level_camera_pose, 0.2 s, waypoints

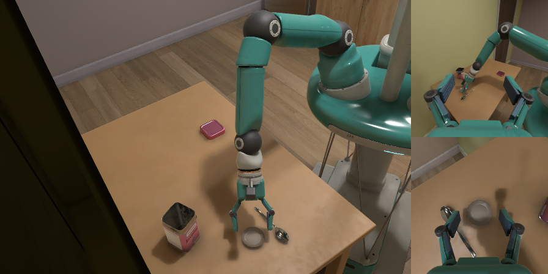R 46 849 540, -1 80 -60, -100 0 2, 79. L 393 496 594, -95 7 29, 30 7 95, 96. Camera 890, -7 68 73, 100 10 0
R511712385499580440400500502079 L598624398405507529530507595096

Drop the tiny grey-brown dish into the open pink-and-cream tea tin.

R511718383498580440400500503079 L598624399
